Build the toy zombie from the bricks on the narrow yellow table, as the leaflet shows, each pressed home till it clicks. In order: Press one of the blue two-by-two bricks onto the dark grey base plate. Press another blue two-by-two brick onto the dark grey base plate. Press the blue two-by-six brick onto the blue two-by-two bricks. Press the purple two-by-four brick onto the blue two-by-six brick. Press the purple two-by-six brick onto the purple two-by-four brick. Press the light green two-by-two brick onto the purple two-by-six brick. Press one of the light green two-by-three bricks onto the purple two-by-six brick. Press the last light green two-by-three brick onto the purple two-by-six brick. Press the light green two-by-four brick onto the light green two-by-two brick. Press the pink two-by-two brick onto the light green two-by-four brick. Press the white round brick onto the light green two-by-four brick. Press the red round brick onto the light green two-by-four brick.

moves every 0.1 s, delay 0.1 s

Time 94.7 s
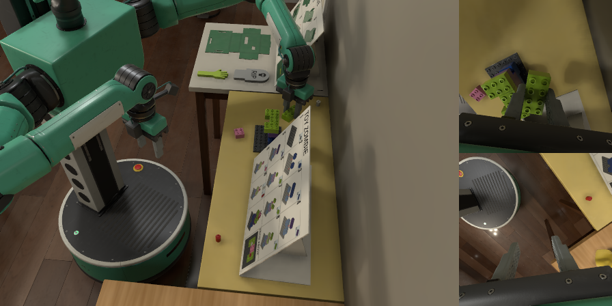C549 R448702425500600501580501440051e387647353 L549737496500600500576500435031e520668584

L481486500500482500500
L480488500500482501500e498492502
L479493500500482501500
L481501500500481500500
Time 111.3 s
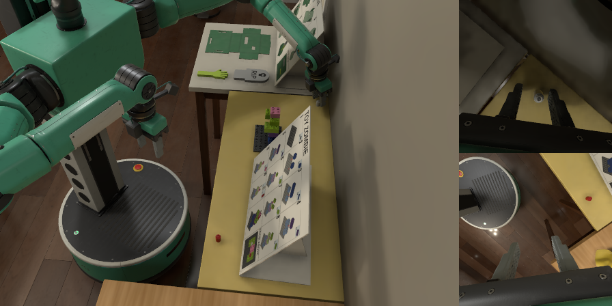C549 R448702425500600501580501440051e387647353 L583765543519598509541500409041e513678602

hold
hold
hold
hold
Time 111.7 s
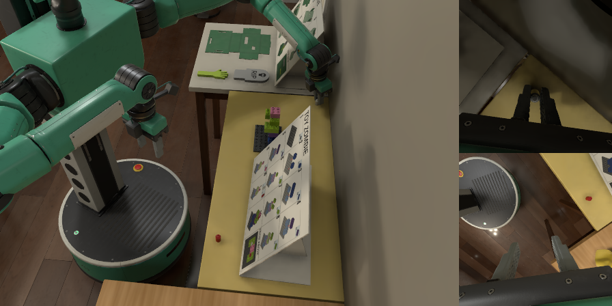C549 R448702425500600501580501440051e387647353 L583765543519598509541500409014e513678602

hold
L498495500
L496489499
L492481497500497499500
L484474493500490500500
L475471489500484500500
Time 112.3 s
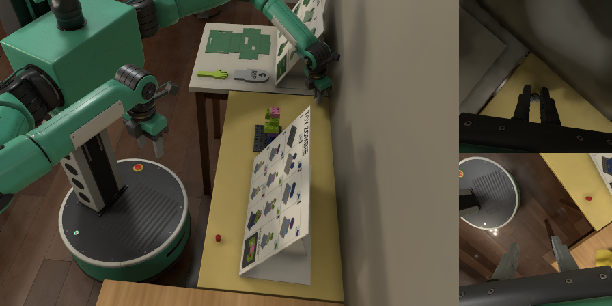C549 R448702425500600501580501440051e387647353 L582762543519598509542500409014e512677603

L467471485500481500500
L461474483500481501500
L459475481500481501500
L460476479500481501500e502488495
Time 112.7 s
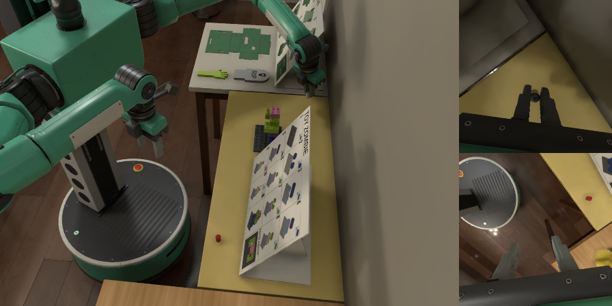C549 R448702425500600501580501440051e387647353 L570750537517598513563500423014e510674605

L461476476500481501500
L463476472500481501500
L465476469500481501500
L468476467500482500500
